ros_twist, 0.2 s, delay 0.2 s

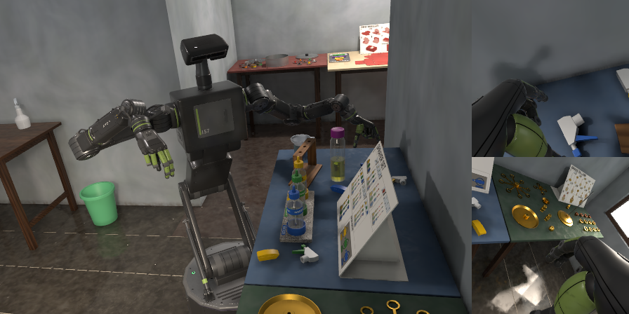R 448 -290 1117, 11 2 -99, 97 21 11, 72, tips 15 3 125, 24 90 126, 6 91 125, -10 41 66, -22 39 59. L 266 643 907, 26 -9 -96, -29 -96 1, 68, tips 15 10 124, 15 -103 125, 6 -44 74, -10 -40 66, -21 -39 60. Base. Camera 1596 -424 1642, -87 29 -41, 36 93 -11

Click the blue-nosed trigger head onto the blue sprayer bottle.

right_twist: {linear: {x: 0.000, y: 0.000, z: 0.000}, angular: {x: 0.00, y: 0.00, z: 0.00}}
right_gripper: {position: 0.072}
right_thumb: {thumb_x: 0.000, thumb_y: 0.000, thumb_z: 0.000}
right_index: {index_x: 0.000, index_y: 0.000, index_z: 0.000}
right_middle: {middle_x: 0.000, middle_y: 0.000, middle_z: 0.000}
right_ring: {ring_x: 0.000, ring_y: 0.000, ring_z: 0.000}
right_little: {little_x: 0.000, little_y: 0.000, little_z: 0.000}
left_twist: {linear: {x: -0.005, y: 0.001, z: -0.007}, angular: {x: 0.00, y: -0.02, z: 0.05}}
left_gripper: {position: 0.068}
left_thumb: {thumb_x: 0.000, thumb_y: 0.000, thumb_z: 0.000}
left_index: {index_x: 0.000, index_y: 0.000, index_z: 0.000}
left_middle: {middle_x: 0.000, middle_y: 0.000, middle_z: 0.000}
left_ring: {ring_x: 0.000, ring_y: 0.000, ring_z: 0.000}
left_little: {little_x: 0.000, little_y: 0.000, little_z: 0.000}
cmd_vel: {linear: {x: 0.000, y: 0.000}, angular: {z: 0.00}}
